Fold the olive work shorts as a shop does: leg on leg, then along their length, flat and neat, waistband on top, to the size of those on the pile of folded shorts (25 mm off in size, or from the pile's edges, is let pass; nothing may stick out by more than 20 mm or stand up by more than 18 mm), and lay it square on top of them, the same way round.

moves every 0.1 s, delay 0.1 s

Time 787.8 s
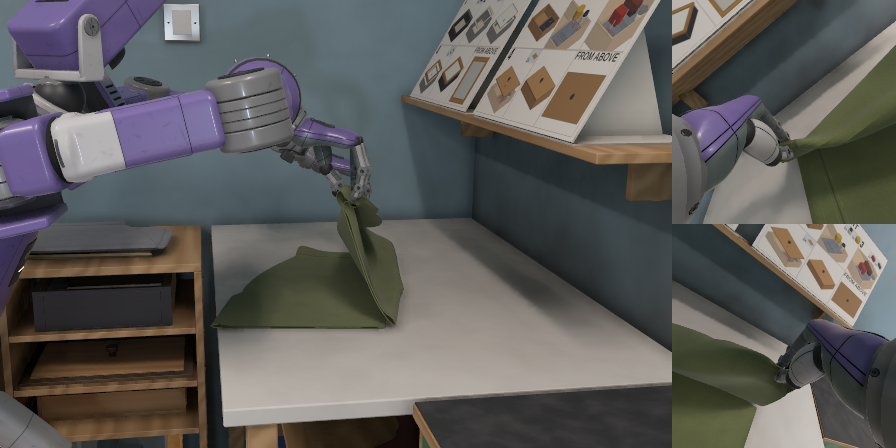C513 R505559574530595501595470502000t516536625i522551626m505551627r488547622e474519497 L511586675531595501405531498000t514465625i521450626m502450627r488453622e402531669

R473511499e499496504 L491505500500500499500
R474512499e497488506 L491505500500500498500
R475512499e496485508 L491506500
R476512498499500499500e497490509 L491506500500500499500
R477514498 L491507500500500499500
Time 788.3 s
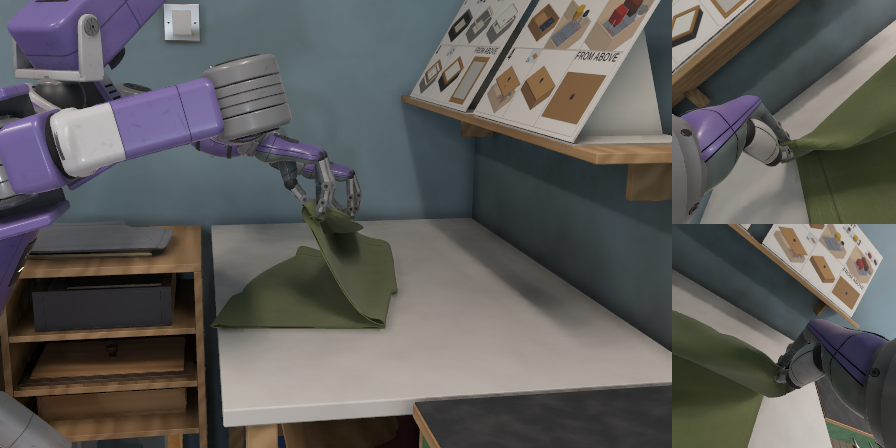C513 R491565574531595501595469503000t516536625i522551626m505551627r488547622e473516500 L506589675534594501406534498000t514465625i521450626m502450627r488453622e396534670

R479515499500500500500e502511509 L491507500500500498500
R480517499e502514510 L492507500500500498500
R481519498e501512511 L492507501500500498500
R481521498500500499500e501512512 L492507501500500498500
R483522499500500499500e501514514 L493507500500500498500
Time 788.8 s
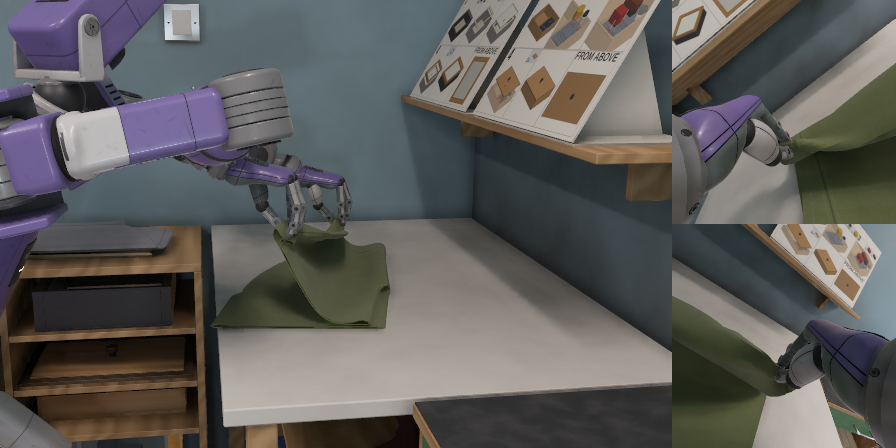C513 R480574573532595501595468503000t516536625i522551626m505551627r488547622e473520505 L502593675537593501407537498000t515465625i521450626m502450627r488453622e391537671

R484525499 L493509500500500498500
R486524499 L494508500500500498500
R487524499500500499500e500526511 L494508501
R488524499e501532507 L494508501500500498500
R490523499e498523509 L495507500
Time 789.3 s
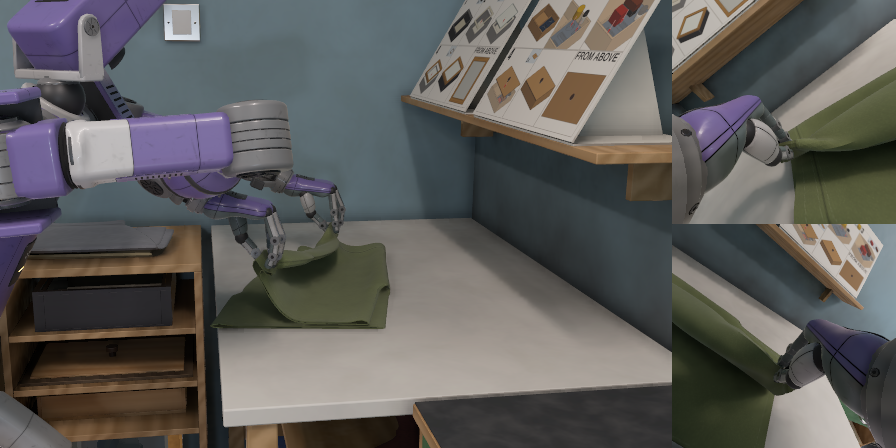C513 R472588573533594501594467502000t516536625i522551626m505551627r488547622e474530512 L498597675540592501408540498000t515465625i521450626m502450627r488453622e387540670

R491522499 L496506500
R492521499 L496506501500500499500
R494519499500500499500 L496506501500500498500
R495514499 L497505501
R498507499
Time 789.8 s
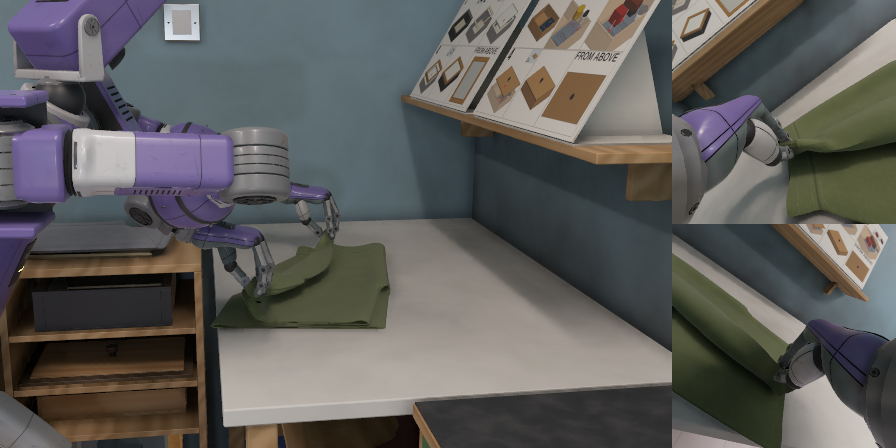C513 R468599572534594501594466503000t516536625i522551626m505551627r488547622e473539516 L496601675542591501409542498000t515465625i521450626m502450627r488453622e385541670

hold
R500500500 L500500500
L500500500
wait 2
R504494500 L502498500
R508489499e503497490 L503496500
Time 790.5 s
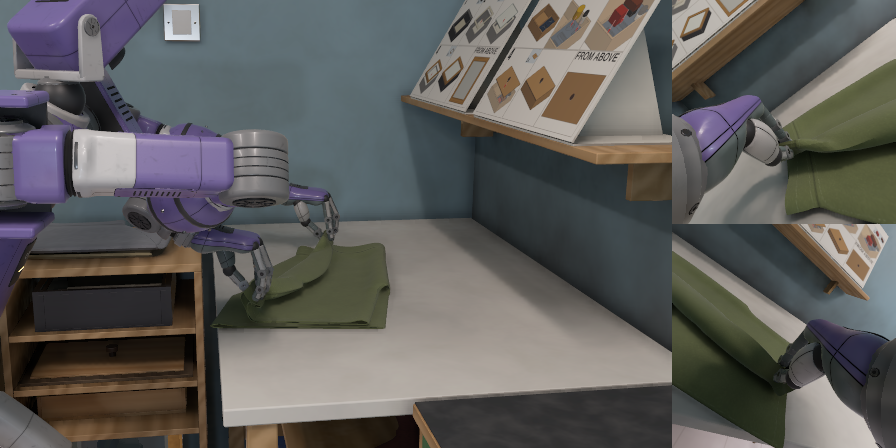C513 R467600572534594501594466502000t516536625i522551626m505551627r488547622e473540516 L496601675542591501409542498000t515465625i521450626m502450627r488453622e385541670

R511486499500500501500e503498487 L504495500500499501500
R513484499e502488490 L505494500
R515482499e502476491 L506493500500500501500
R516480500500500500500e501467492 L506493501
R518479500500500501500e498462493 L506493500500500501500
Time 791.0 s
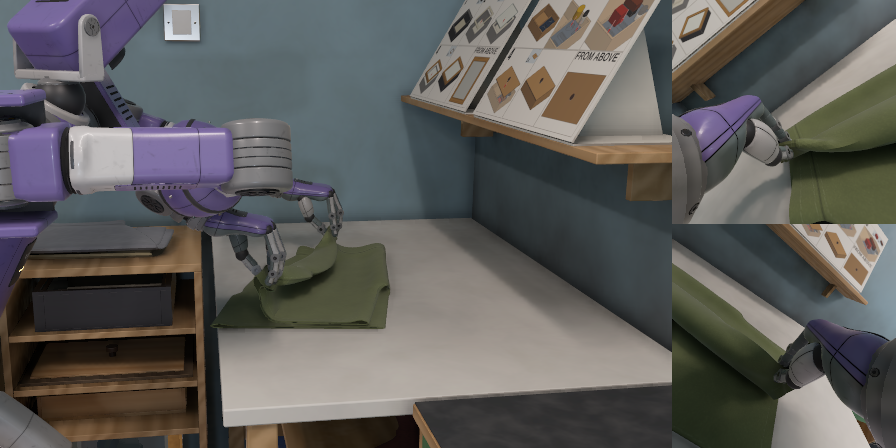C513 R473592572533594501594467503000t516536625i522551626m505551627r488547622e474534511 L498598675541591501409541497000t515465625i521450626m502450627r488453622e387540670

R519478500e497466490 L506493500
R520478500500500501500 L507493500500500501500
R521479500 L507494500500500502500
R522478500500500501500 L507492500
R523478500 L507492500500500501500
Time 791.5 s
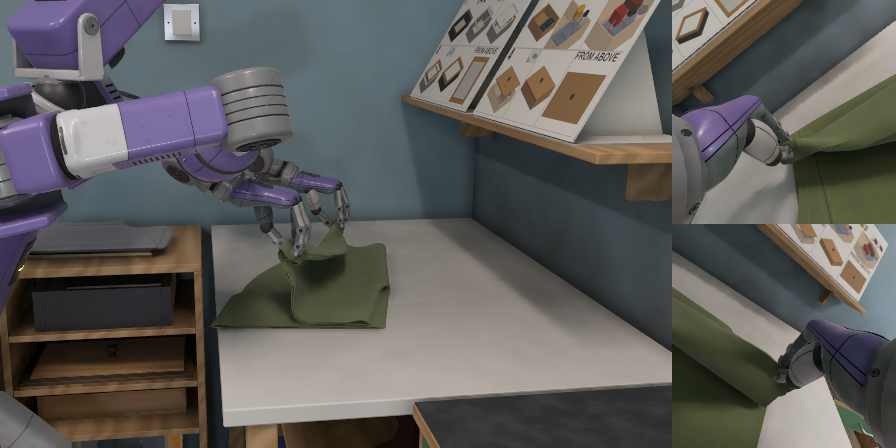C513 R484581572532595501595468503000t516536625i522551626m505551627r488547622e473519505 L502595675539592501408539497000t515465625i521450626m502450627r488453622e390537671

R524478501 L507493500500500501500
R524478501500500501500 L508493500500500501500
R525479501 L507493500500500501500
R525480501 L507494500
R525481501e500499491 L507495500501500501500
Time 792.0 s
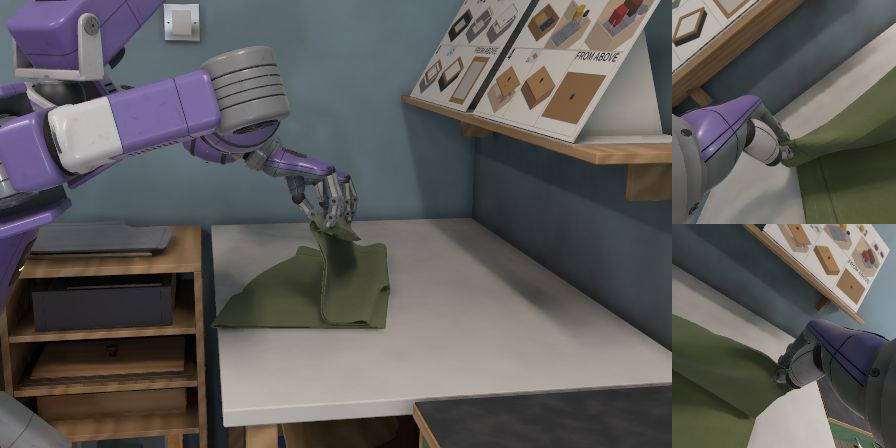C513 R497569572530595501595470502000t516536625i522551626m505551627r488547622e472513499 L506591675537593501407537498000t515465625i521450626m502450627r488453622e394535670

R524482501e500500494 L506495500
R523483501500500500500e499497497 L506494500500500501500
R521484501e499497499 L506495500
R520486501e499497499 L505496500
R519488501 L505497500500500501500
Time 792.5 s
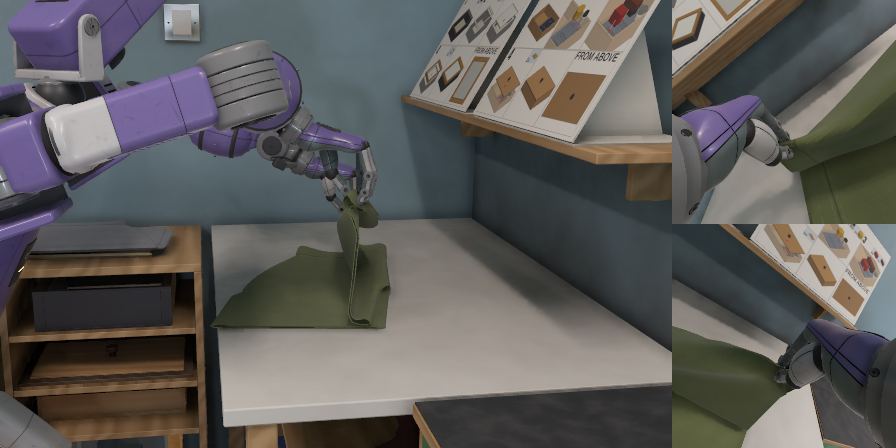C513 R510559573529596500596471502000t516536625i522551626m505551627r488547622e472512496 L509588675535594501406535498000t515465625i521450626m502450627r488453622e398533670

R517489501 L504497500
R514491501 L503498500
R508494501500500500500 L502498500
hold
hold
